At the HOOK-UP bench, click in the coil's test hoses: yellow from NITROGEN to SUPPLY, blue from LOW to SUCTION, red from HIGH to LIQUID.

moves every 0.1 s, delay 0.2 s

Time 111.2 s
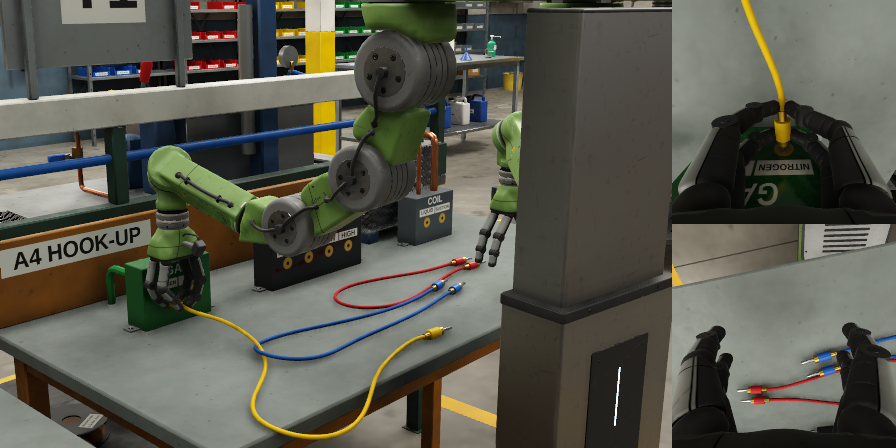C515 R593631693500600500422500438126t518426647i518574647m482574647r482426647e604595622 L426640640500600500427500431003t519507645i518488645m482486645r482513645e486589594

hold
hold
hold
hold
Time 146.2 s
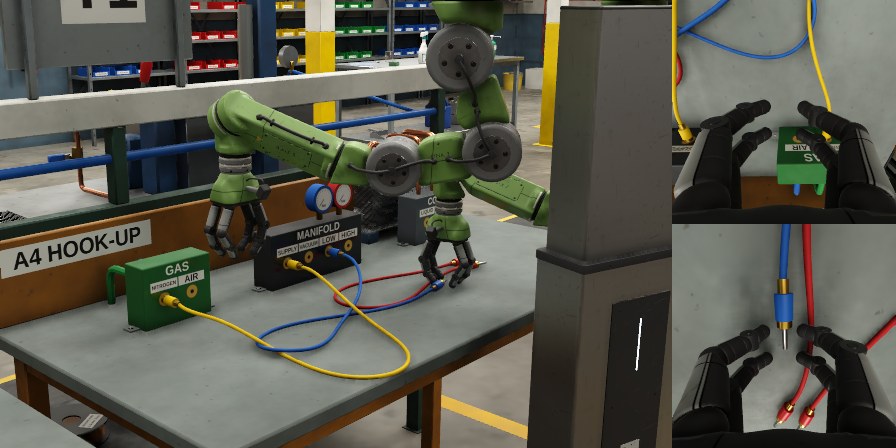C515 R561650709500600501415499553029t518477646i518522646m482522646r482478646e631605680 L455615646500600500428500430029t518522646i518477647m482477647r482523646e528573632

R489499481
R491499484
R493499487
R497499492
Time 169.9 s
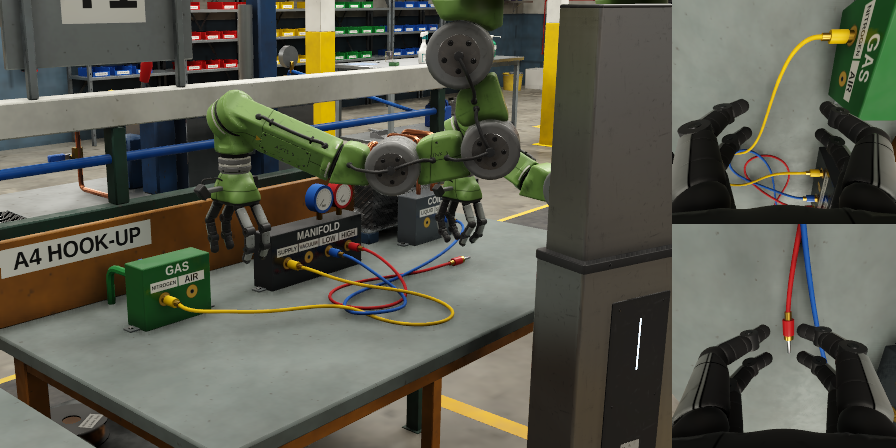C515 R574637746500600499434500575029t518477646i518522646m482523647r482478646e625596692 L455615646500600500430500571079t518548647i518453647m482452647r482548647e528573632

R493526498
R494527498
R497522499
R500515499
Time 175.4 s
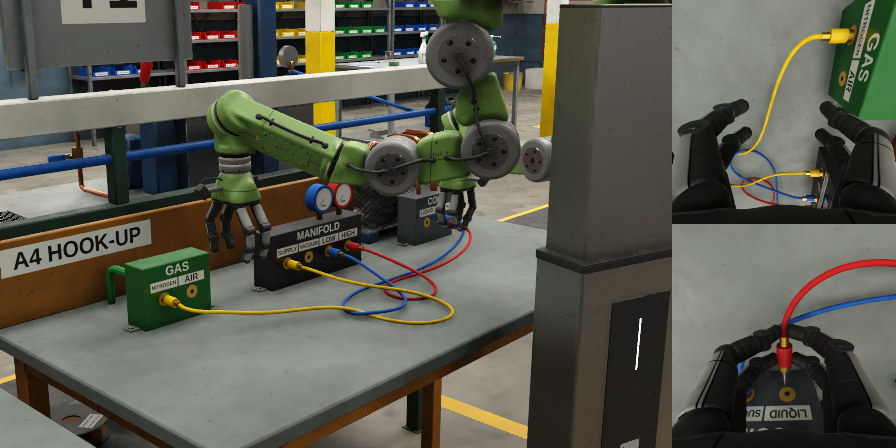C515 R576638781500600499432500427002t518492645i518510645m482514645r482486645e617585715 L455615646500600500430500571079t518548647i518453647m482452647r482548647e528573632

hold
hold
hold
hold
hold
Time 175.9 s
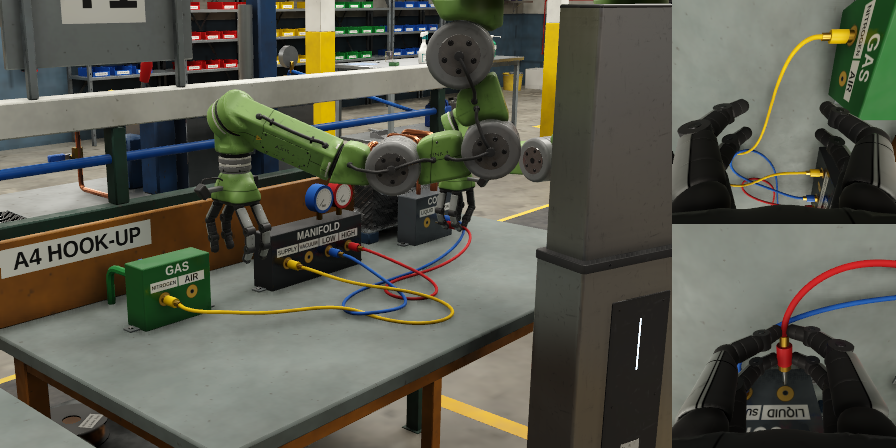C515 R576638781500600500433500426002t518492645i518510645m482514645r482486645e616585715 L455615646500600500430500571079t518548647i518453647m482452647r482548647e528573632

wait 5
R495502504500499499500
R490504510i500453459
R488503511
R490501510500500500500
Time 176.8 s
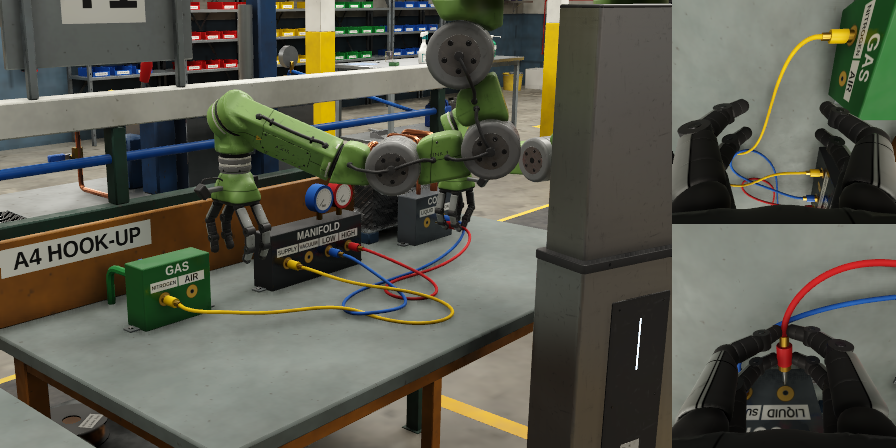C515 R575639781500600500433500426002t518492645i518510645m482514645r482486645e616584716 L455615646500600500430500571079t518548647i518453647m482452647r482548647e528573632

R492499508
R493498507
hold
hold
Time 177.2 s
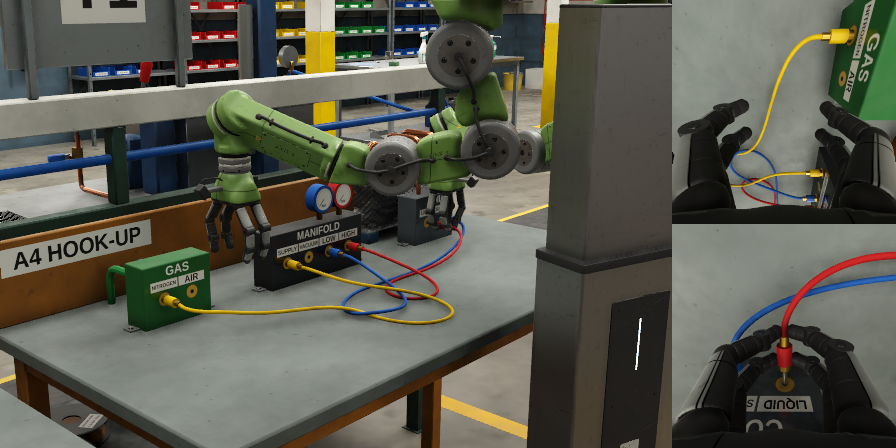C515 R570640786501600499433500426002t518492645i518510645m482514645r482486645e612581721 L455615646500600500430500571079t518548647i518453647m482452647r482548647e528573632

hold
R498500503
R494499506
R492498507m500451461
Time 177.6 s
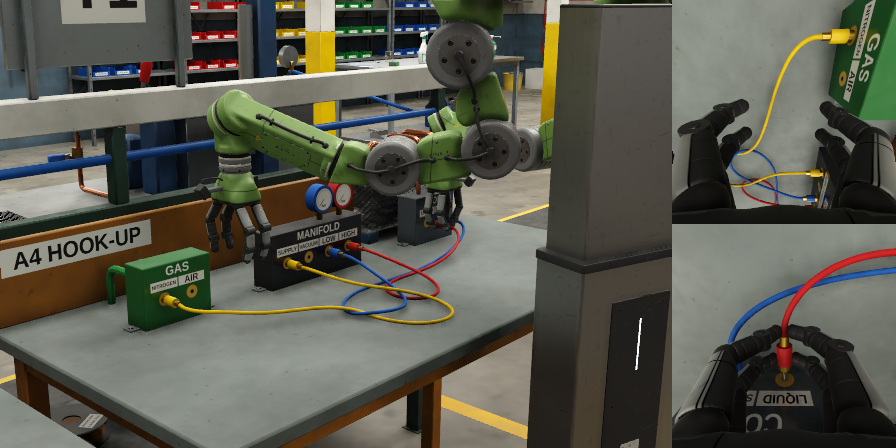C515 R569639787501600500433500426002t518492645i518510645m482514645r482486645e611580722 L455615646500600500430500571079t518548647i518453647m482452647r482548647e528573632

R491499508
R491499509
R490498510
R491498509
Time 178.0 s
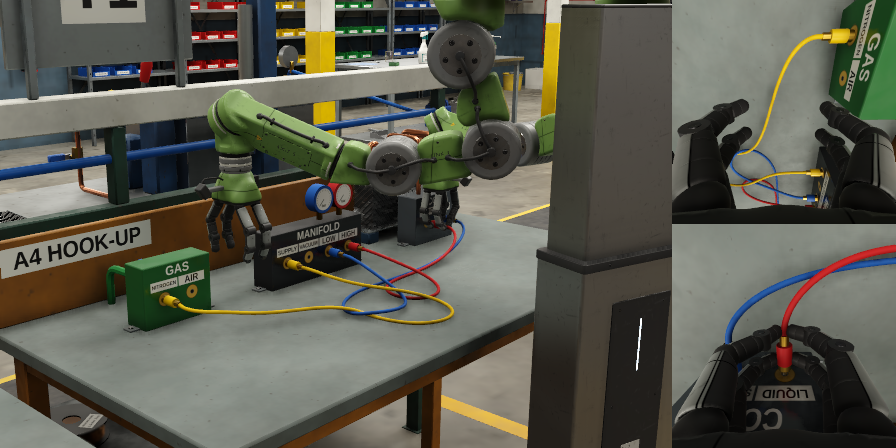C515 R567640789501600499433500426003t518492645i518510645m482514645r482486645e609578725 L455615646500600500430500571079t518548647i518453647m482452647r482548647e528573632

R493498507
hold
hold
hold
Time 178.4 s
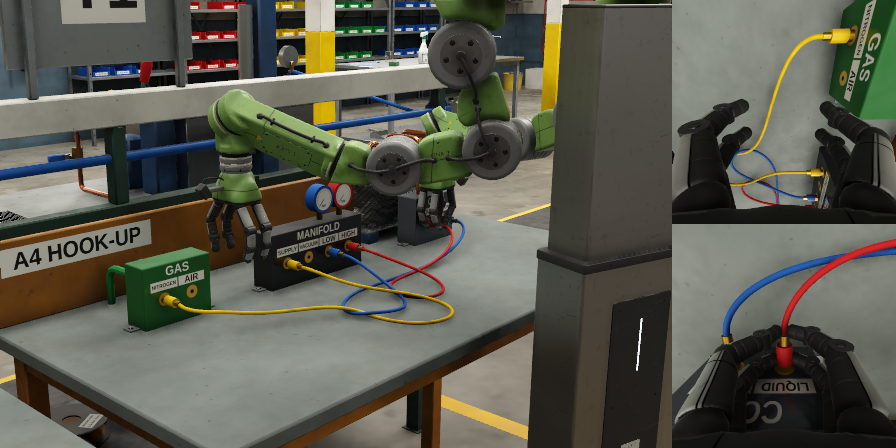C515 R566640790501600499433500426003t518492645i518510645m482514645r482486645e607576727 L455615646500600500430500571079t518548647i518453647m482452647r482548647e528573632

hold
hold
hold
hold
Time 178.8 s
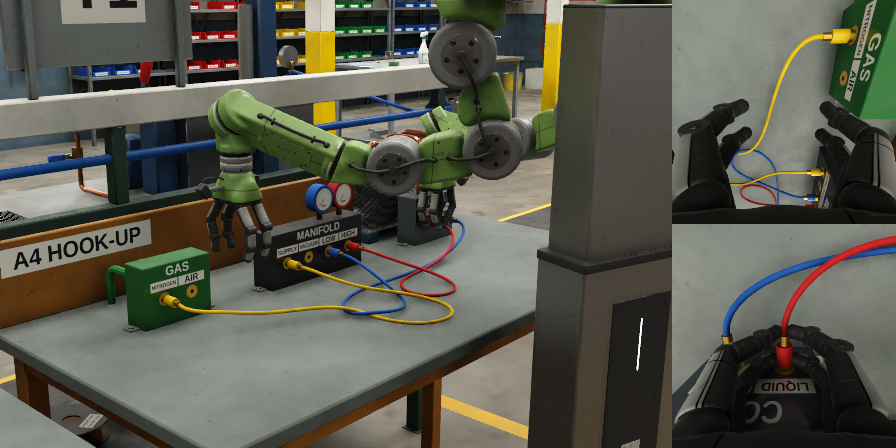C515 R566640790501600499433500426003t518492645i518510645m482514645r482486645e607576727 L456615646500600500430500571079t518548647i518453647m482452647r482548647e528573632

R497498503
R500498501
R502498499500499500500
R503498498
hold
R502499498
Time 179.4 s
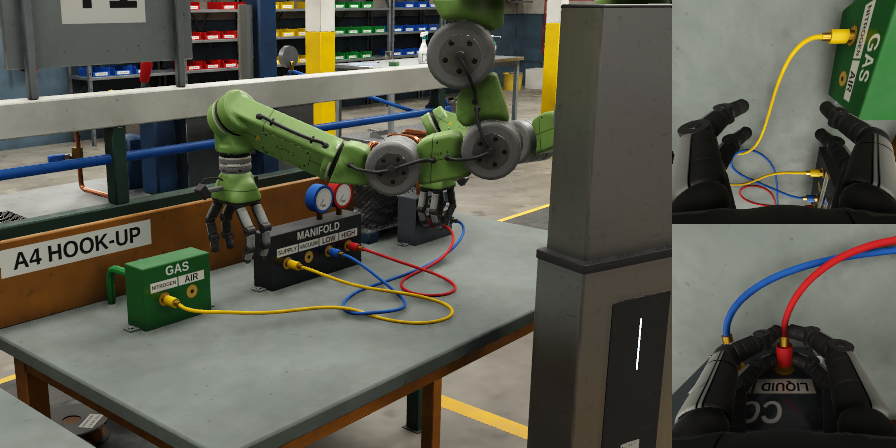C515 R566640790501600499433500426002t518492645i518510645m482514645r482486645e607577726 L455615646500600500430500571079t518548647i518453647m482452647r482548647e528573632

hold
hold
R501499498t500535475i500453460m500452462r500546464
R501499499t500525484i500463474m500461475r500537477
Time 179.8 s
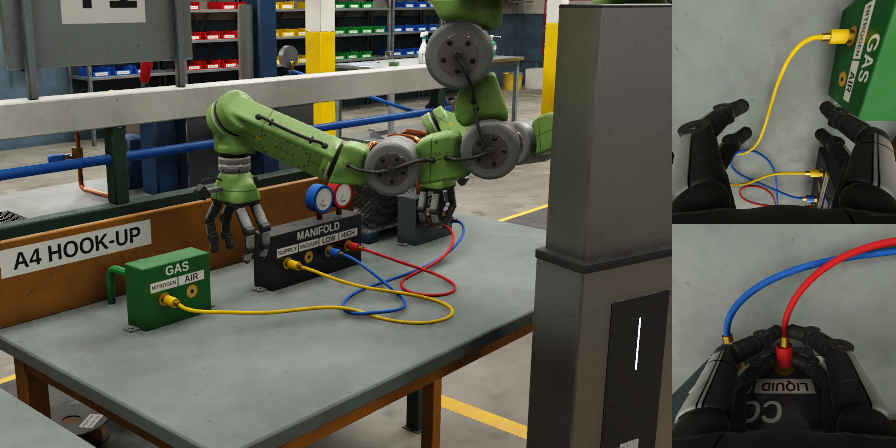C515 R566640790501600499433500425002t518492645i518510645m482514645r482486645e608577726 L455615646501600500430501571079t518548647i518453647m482452647r482548647e528573632

R501499499t500504496i500488493m500486493r500513494
R501499500t500488501i500510501m500506501r500494501
Rt500486502i500514502m500509502r500491502
Rt500485503i500515502m500510502r500491502
Rt500494501i500508501r500494501
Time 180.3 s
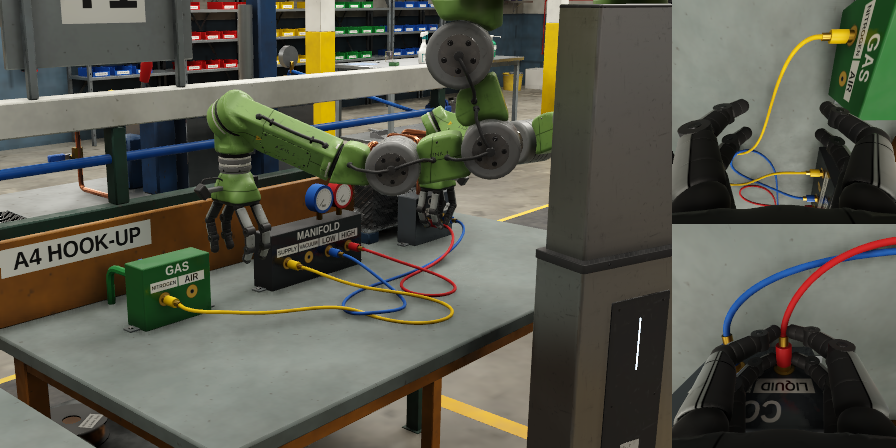C515 R566639790501600499433500425006t518489644i518511645m482515645r482484645e608577726 L455615646500600500430500571079t518548647i518453647m482452647r482548647e528573632

Rt500499500i500502500m500502500r500499500
R501498498t500502500i500499500
R505492495m500499500
R510484491t500501500
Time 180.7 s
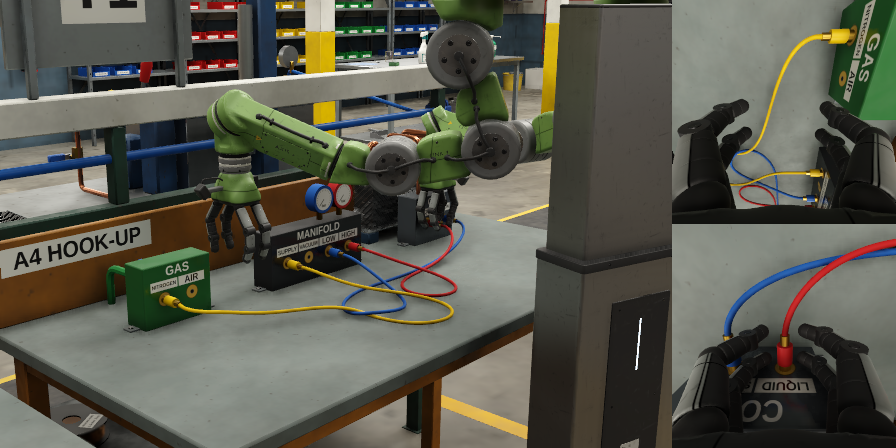C515 R566639791501600499433500425032t518476647i518524647m482524647r482476647e608577726 L455615646500600500430500571079t518548647i518453647m482452647r482548647e528573632

R518476484
R525471477t500498500i500502500m500502500r500498500
R531471471t500492500i500508500m500508500r500492500
R534473469t500490500i500510500m500510500r500490500
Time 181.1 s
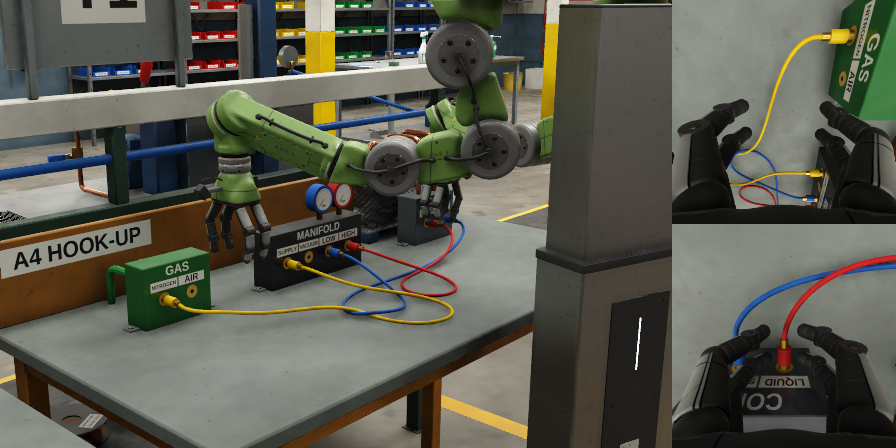C515 R569634787501600500433500425030t518477647i518523647m482523647r482477647e611579722 L455615646500600500430501571079t518548647i518453647m482452647r482548647e528573632

R534476470
R531478472
R524483478
R516488485
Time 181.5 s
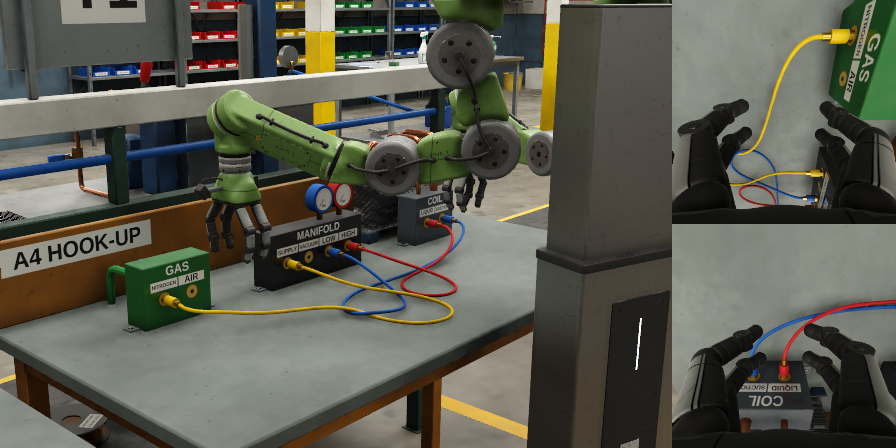C515 R582622775500600500433500425047t518468647i518532647m482532647r482468647e620581711 L455615646500600500430500571079t518548647i518453647m482452647r482548647e528573632

R508494493
hold
R502500500
hold
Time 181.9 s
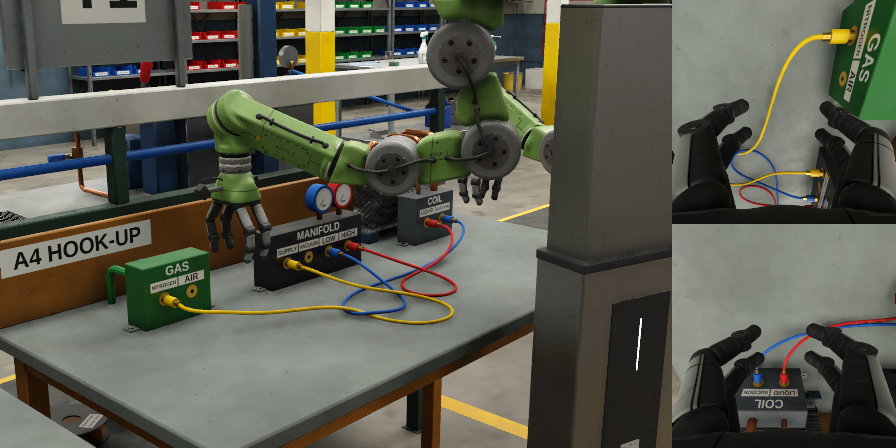C515 R589617768501600500433500425050t518467647i518533647m482533647r482467647e625579705 L455615646500600500430500571079t518548647i518453647m482452647r482548647e528573632

hold
hold
hold
hold
